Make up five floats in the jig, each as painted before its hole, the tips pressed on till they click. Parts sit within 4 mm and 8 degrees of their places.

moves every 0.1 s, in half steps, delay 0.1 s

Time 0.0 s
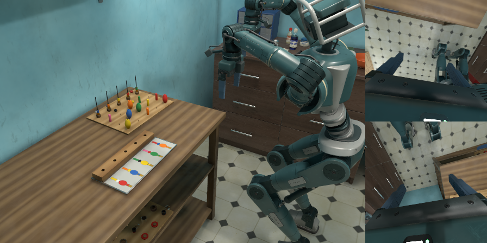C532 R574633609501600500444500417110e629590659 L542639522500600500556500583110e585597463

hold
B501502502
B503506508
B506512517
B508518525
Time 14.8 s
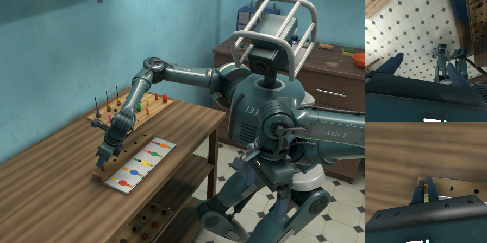C532 R420693485452587511523500597010e470627548 L543639383500600500468500595110e616598382

R500520500
R500512500
hold
hold
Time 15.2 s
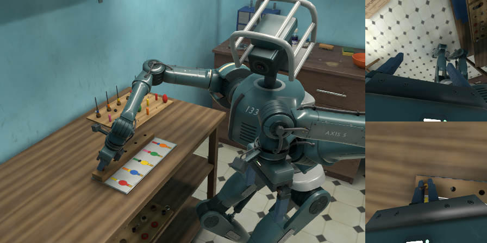C532 R420697485452587511523500597010e469629547 L543639383500600500468500595110e616598382

hold
R500500500500500500515
hold
hold
hold
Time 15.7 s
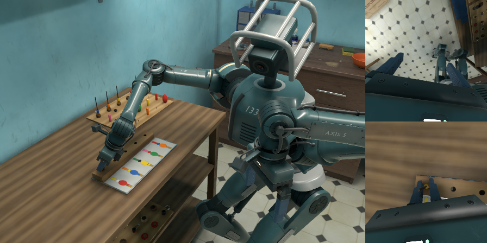C532 R420697485452587511523500597025e469629547 L543639383500600500468500595110e616598382

hold
hold
hold
hold
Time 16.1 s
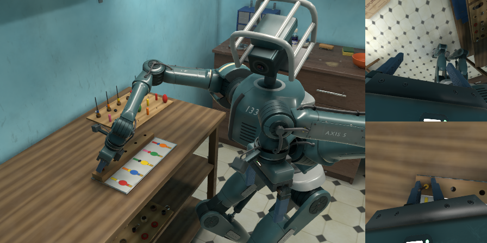C532 R420697485452587511523500597025e469629547 L543639383500600500468500595110e616598382

hold
R509486498
R518468497
R528448497e508464507
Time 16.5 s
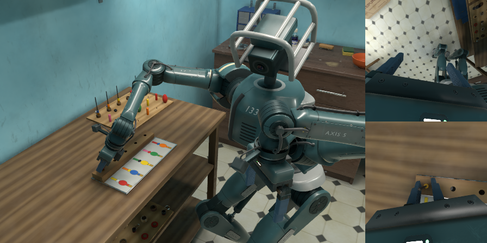C532 R421697484452587511523500597025e469628547 L543639383500600500468500595110e616598382

R532438499500502500500
R531436504
R526444511502502499500
R520454517
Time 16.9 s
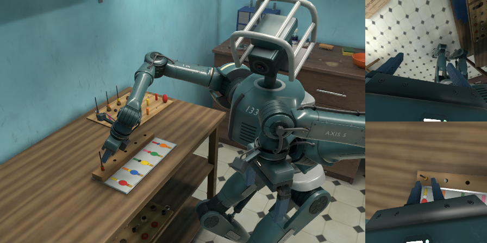C532 R427684484452587511523500597025e471621549 L543639383500600500468500595110e616598382

R515460524500502500500
R507470532500504500500
R502478539
R496486545500502500500
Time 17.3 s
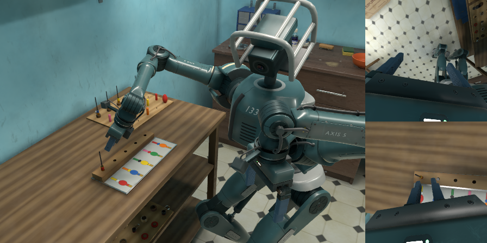C532 R430675489452587512525500597025e473617555 L543639383500600500468500595110e616598382

R490492553500504500500
R483502560
R478508571500504500500
R472514586500506500500e518510564
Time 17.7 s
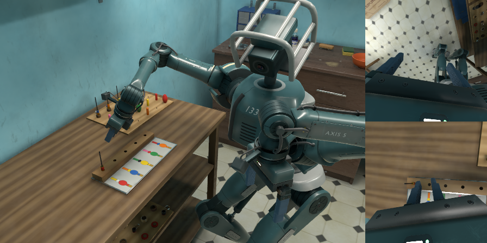C532 R428674500452587514527500596025e475617565 L543639383500600500468500595110e616598382

R464516599500506500500e523512568
R462518606500506500500
R463520608502508499500
R464518605502508499500
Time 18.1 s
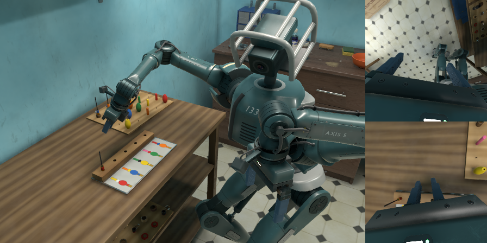C532 R421677521453587515531500595025e480620580 L543639383500600500468500595110e617598382

R463518608500508500500
R463518608500506500500e529522548
R463520608500506500500e530516543
R462518606500506500500
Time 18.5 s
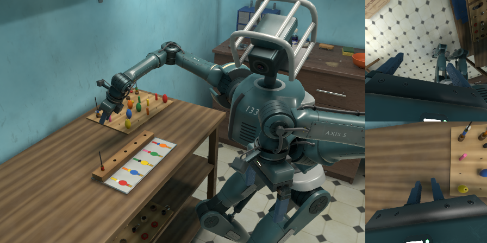C532 R414681544455587518536500593025e486626592 L543639383500600500468500595110e617597382

R464518605501506502500
R463518608501506502500
R464518605500506500500
R466516598500506500500
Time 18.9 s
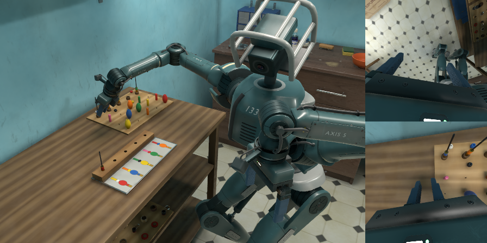C532 R406685567455587520540499592025e491630599 L543639383500600500468500595110e617597382

R470514587
R478510564
R488506537
R494502515e499494498
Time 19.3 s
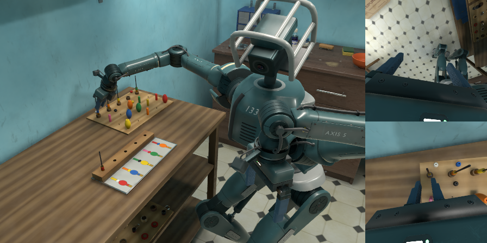C532 R399688585456587521543500590025e493633601 L543639383500600500468500595110e617597382

hold
hold
R502500499500502500500
hold
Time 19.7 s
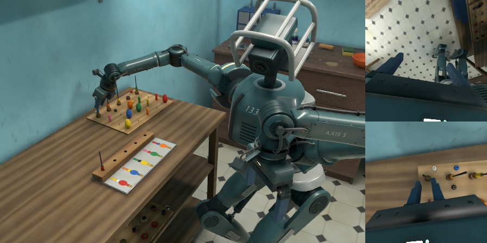C532 R398689587456587521543500590025e493632601 L543639383500600500468500595110e617597382

hold
hold
R492512503
R486524508
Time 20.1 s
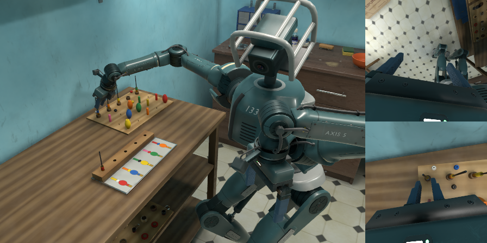C532 R398689587456587521543500590025e493632601 L543639383500600500468500595110e616597382

R481536512
R480538513
R484530509
R492516503
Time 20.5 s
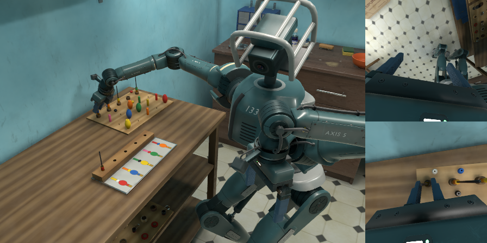C532 R394696590456587522543499590025e490634598 L543639383500600500468500595110e617597382

R497506500
hold
hold
R500500500500500500474
hold
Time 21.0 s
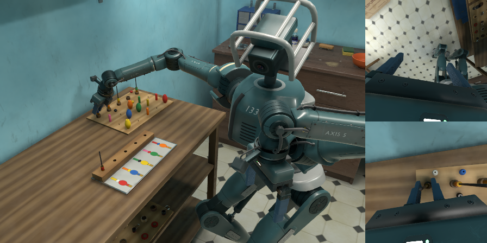C532 R394697590456587522543500590025e489635597 L543639383500600500468500595110e617597382

hold
hold
hold
hold
R500484500
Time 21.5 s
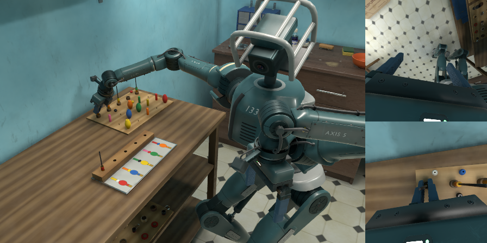C532 R394698590456587522543499590010e489635597 L543639383500600500468500595110e616597382

R499470498
R502464496
R504470489
R514476469500498500500
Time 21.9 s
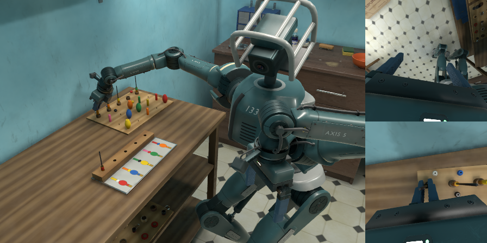C532 R394693589456587522543500590010e490633598 L543639383500600500468500595110e617597382

R524484445500496500500
R532490423500496500500
R540496410500496500500e502488499
R544500402500494500500e493486490
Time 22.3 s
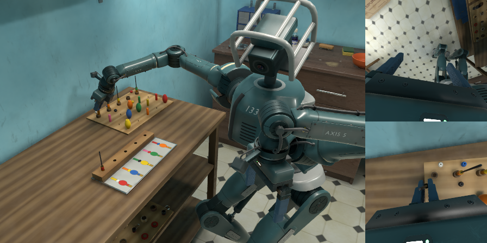C532 R399689579455587521541500591010e491632599 L543639383500600500468500595110e616597382

R543500400500492500500e490488487
R543502400499492498500e487488482
R541502402499492498500
R544502402500492500500
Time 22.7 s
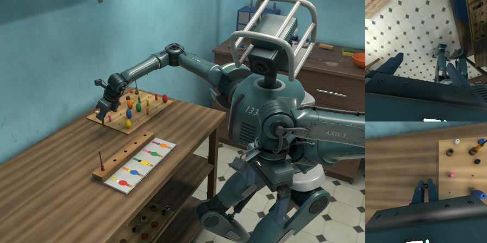C532 R409689555454587518536500593010e488629595 L543639383500600500468500595110e616598382

R544502402500492500500
R543502400500492500500
R541502402499492498500
R543502400499492498500e469480446
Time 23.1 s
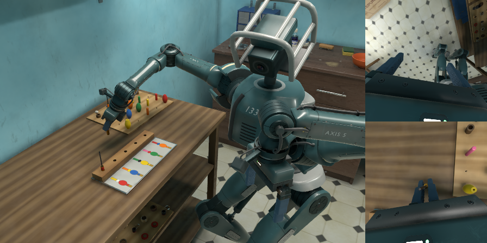C532 R417689536453587516531499595010e484627589 L543639383500600500468500595110e616598382

R544502402500492500500
R543502400500492500500
R542502403499494498500
R538502411500494500500
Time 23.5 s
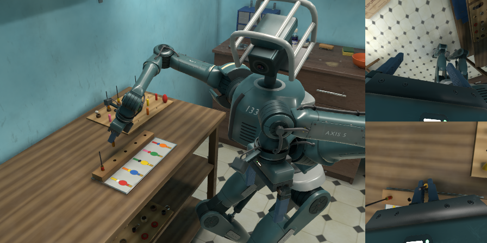C532 R426689515452587513526500597010e477624577 L543639383500600500468500595110e616597382

R534500422
R524502445
R514500469499498498500e495492474
R506500488
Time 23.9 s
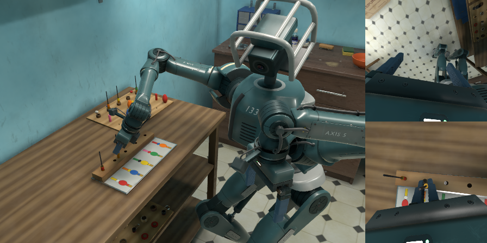C532 R434690499452587512523499597010e473624564 L543639383500600500468500595110e616597382

hold
hold
hold
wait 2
R490500503
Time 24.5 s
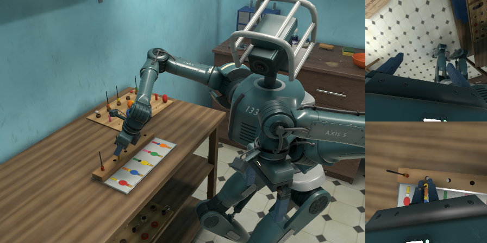C532 R434690497452587511522500597010e473623563 L543639383500600500468500595110e616598382

R479500506
R475502506
R478504507
R486506505
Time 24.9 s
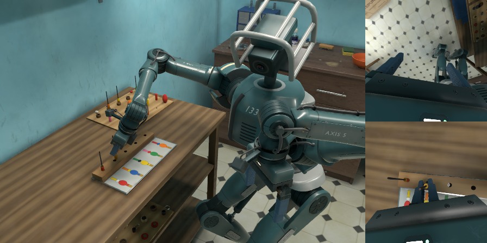C532 R430690498452587511522500597010e473623563 L543639383500600500468500595110e616598382

R494506502
R497508500
R499512498
R500518500
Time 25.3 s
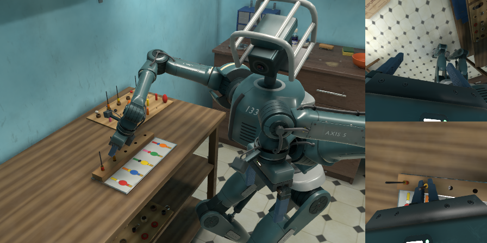C532 R429692498452587511522500597010e472624563 L543639383500600500468500595110e616598382

R500524500
R500526500
R500520500
R500512500
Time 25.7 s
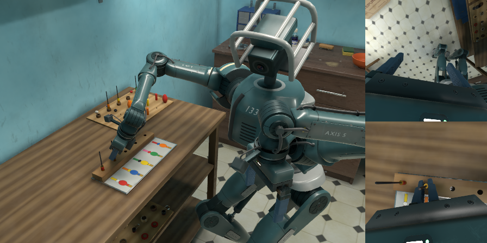C532 R429696499452587511522500597010e472626562 L543639383500600500468500595110e616598382

hold
hold
hold
R502498499500500500515
hold
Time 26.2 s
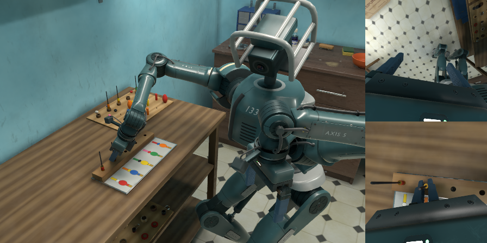C532 R429698499452587511522500597010e472627562 L543639383500600500468500595110e616598382

R500500500
hold
hold
R500500500
